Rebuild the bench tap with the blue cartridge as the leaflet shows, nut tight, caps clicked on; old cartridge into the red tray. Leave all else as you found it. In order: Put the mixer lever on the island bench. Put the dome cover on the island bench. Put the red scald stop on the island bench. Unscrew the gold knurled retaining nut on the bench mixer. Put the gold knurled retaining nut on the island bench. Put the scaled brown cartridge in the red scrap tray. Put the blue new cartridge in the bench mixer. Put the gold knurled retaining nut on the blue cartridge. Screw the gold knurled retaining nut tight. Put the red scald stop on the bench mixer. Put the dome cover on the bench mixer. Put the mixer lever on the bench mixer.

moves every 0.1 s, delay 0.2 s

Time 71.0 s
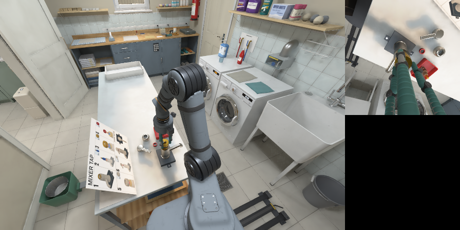C543 R487669368500600500401500486048e509551336

R500507500500521500500
R499507500500529500500
R500506500500535500500
R500505500500538500500
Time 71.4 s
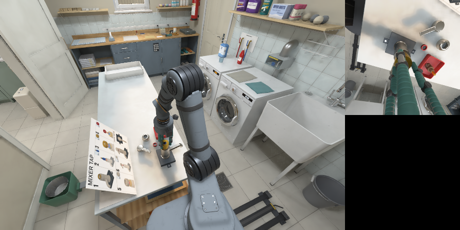C543 R487672368500600500401500510048e508551337

R500503500500538500500
R500504500500538501500
R500505500500536501500
R500506501499533500500
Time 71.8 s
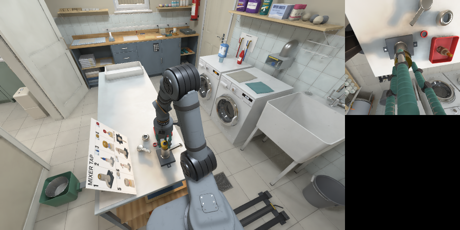C543 R487673368500600500422500563048e506552338

R500505501499527499500
R500502500500521500500
R501501500501512500500
hold
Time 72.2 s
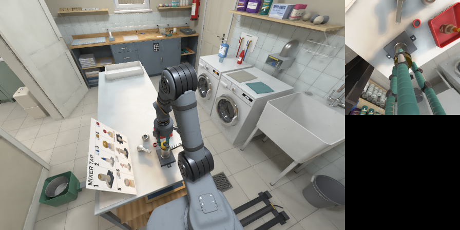C543 R487675368500600499458500591048e504552339

hold
hold
R501501500500512500500
R500501500500526500500
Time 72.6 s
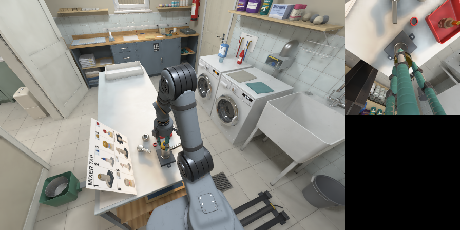C543 R487675368500600500465500594048e504552339

R500501500500538500500
R501501500500546500500
R501501500500550500500
R501501500500551500500
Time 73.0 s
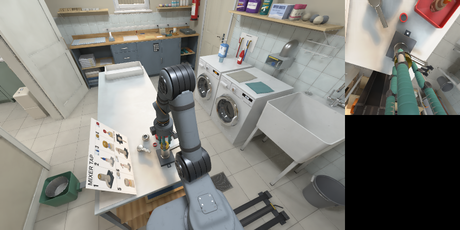C543 R487675368500600500509500600048e503552339

R501501500500550500500
R501501500500550500500
R501501500500550500500
R501501500500550501500
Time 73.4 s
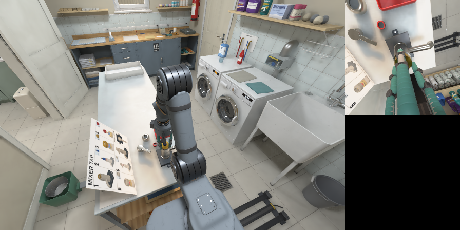C543 R487675368500600500576500565048e501552338

R501501500500550501500
R501501500500550501500
R500501500500551501500
R500501500500550501500
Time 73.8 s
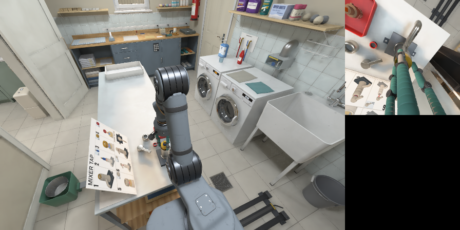C543 R487675368500600500600500494048e499552337

R501501500500550501500
R501501500500550501500
R501501500501551501500
R501501500501551501500
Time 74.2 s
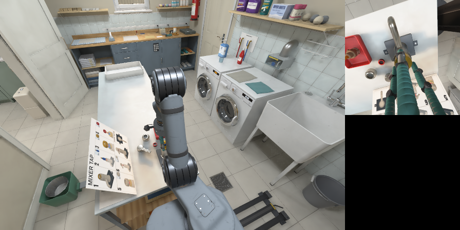C543 R487675368501600500567499426048e496553336

R501501500501550501500
R501501500501550501500
R501501500501550501500
R501500500501550501500
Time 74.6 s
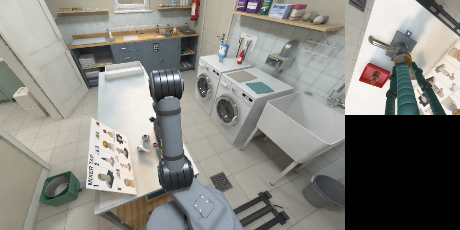C543 R487675368500600499497499400048e495553335

R501500500501550501500
R501500500501547501500
R501500500501529500500
R501500500501510500500
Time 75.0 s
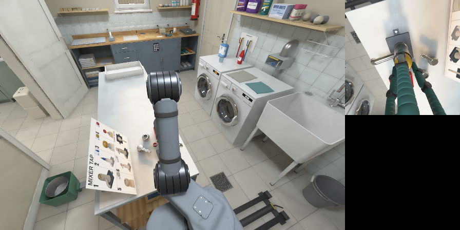C543 R487675368500600499429500430048e493554333

hold
hold
R501500500501499500510
R501499500501496500509
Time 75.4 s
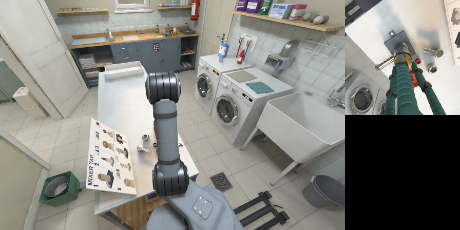C543 R487675368500600499418500443048e493554333

R501499500501485500500
R500499500500472500500
R499500500500460500500
R500500501500453500500
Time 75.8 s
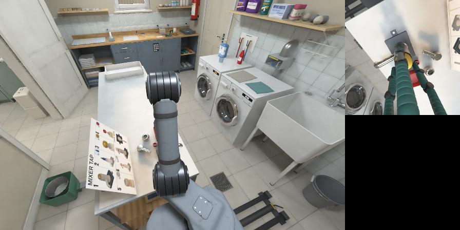C543 R487675368500600500428500431057e493554333

R500500501500449500500
R500500500500448500500
R500500500500449500500
R500500500500449500500
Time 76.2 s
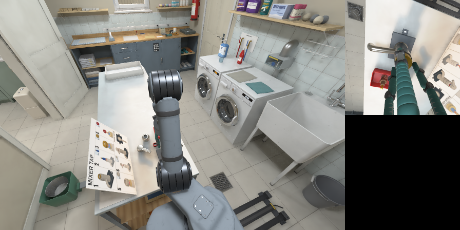C543 R487675368500600500492500400057e494553334

R500500500500449500500
R500500500500448500500
R500500500500449500500
R500500500500449500500
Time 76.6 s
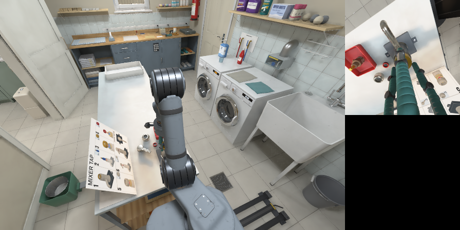C543 R487675368500600500565500424057e496553335

R500500500500448500500
R500500500500448500500
R500500500500449500500
R500500500499449500500
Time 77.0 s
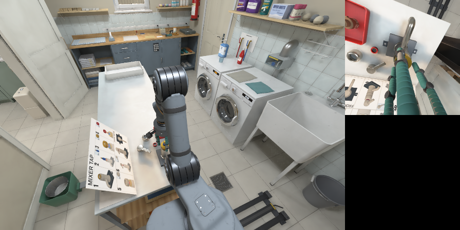C543 R487675368500600500600500494057e498552336

R500500500499448500500
R500500500500448500500
R500500500500449500500
R500500500500449500500
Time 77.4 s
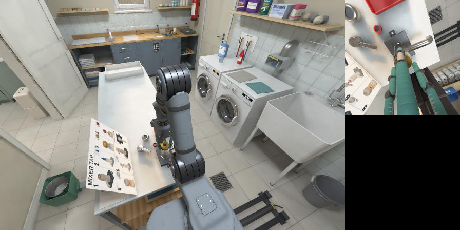C543 R487675368500600500574500567057e500552337

R500500500500449500500
R500500501500449500500
R500500501500448500500
R500500500500452500482
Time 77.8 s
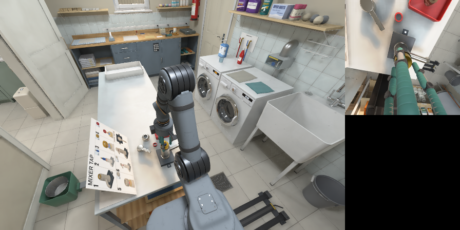C543 R487675368500600500505500600057e502552338

R500500499500470500500
R500500500500488500500
hold
R500500500500502500500
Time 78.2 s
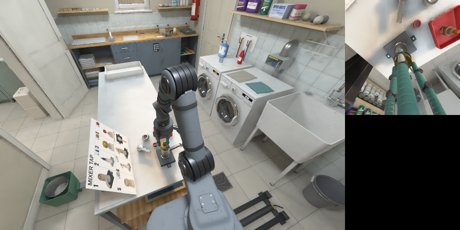C543 R487675368500600500450500587049e504552339

R500500500500513500500
R500500500500527500500
R500500500500540500500
R500501500500548500500
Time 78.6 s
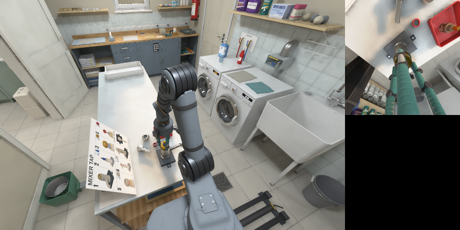C543 R487675368500600500462500592048e504552339

R500501500500551501500
R500501500500552501500
R500501500500551501500
R500501500500551501500
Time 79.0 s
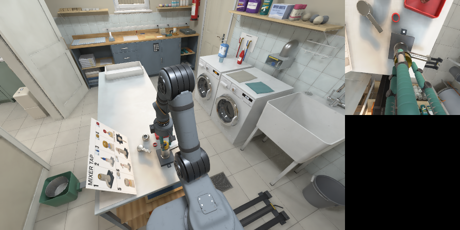C543 R487675368500600500533500594048e502552338

R500501500500552501500
R500501500500552501500
R500501500500552501500
R501501500500552501500
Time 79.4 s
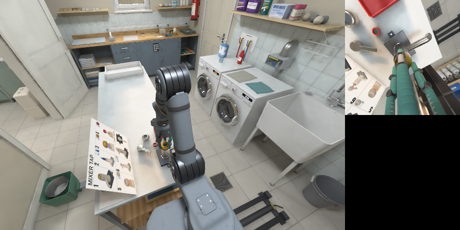C543 R487675368501600500591500542048e500552338

R501501500500552501500
R501501500501552501500
R501501500501552501500
R501501500501551501500
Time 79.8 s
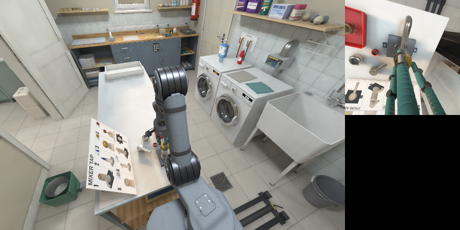C543 R487675368501600499594499465048e498552337

R501501500501551501500
R501501500500552501500
R501501500500552501500
R501501499501552501500
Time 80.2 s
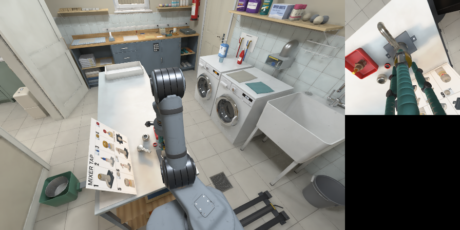C543 R487675368500600499541499409048e496553335

R501501499501552501500
R501501499500552501500
R501501500500551501500
R501501500500552501500
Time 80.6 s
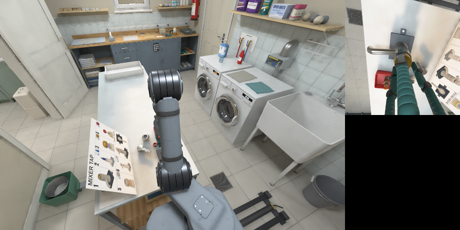C543 R487675368500600500463500407048e494553334

R501501499500552501500
R501501499500548501500
R501501500500530501500
hold
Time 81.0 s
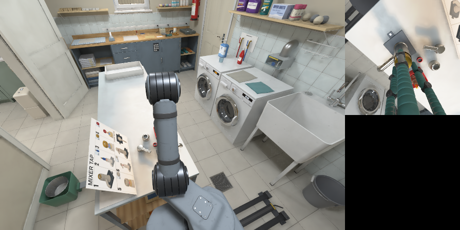C543 R487675368500600500408500460048e493554332

hold
R501501500501500500500
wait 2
R501501500501498500510
R501501500501495500509
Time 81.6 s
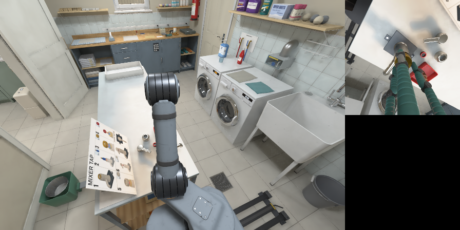C543 R487675368500600500403500477048e492555332

R501501500500485500500
R500500500500473500500
R499500500500461500500
R499500500500453500500
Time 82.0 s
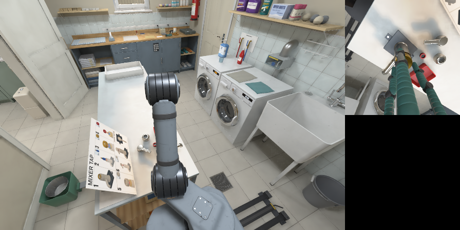C543 R487675368500600500406500467057e492555332

R500500500501450500500
R501500500500449500500
R500499500500449500500
R500500500500449500500
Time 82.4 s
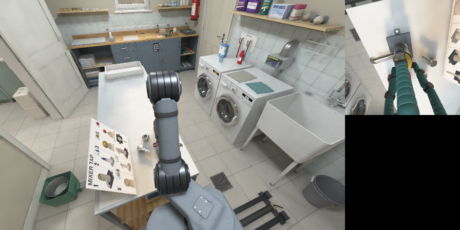C543 R487675368500600500447500415057e493554333

R500500500500449500500
R500500500500449500500
R500500500500449500500
R500500501500449500500
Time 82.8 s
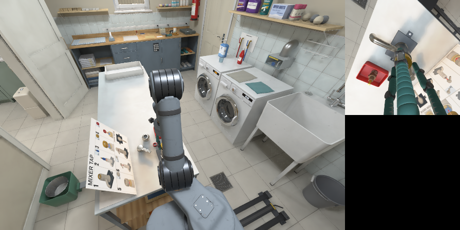C543 R487675368500600500523500403057e495553334

R500500501500449500500
R500500500500449500500
R500500499500449500500
R500500500500449500500
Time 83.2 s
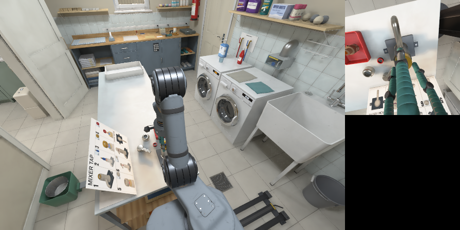C543 R487675368500600500585500447057e497552336

R500500500500449500500
R500500500500449500500
R500500500500449499500
R500500500500449499500
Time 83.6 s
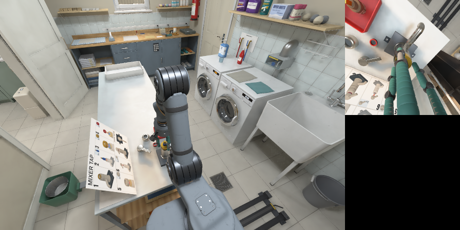C543 R487675368500600501599500514057e499552337

R499500500500449500500
R500500500499449500500
R501500500500449500500
R500500500500449500500
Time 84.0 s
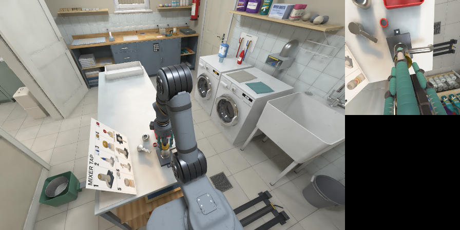C543 R487675368500600501560499580057e501552338

R500500500500450500500
R500500500500453500482
R500500501500470500500
R500500500500488500500
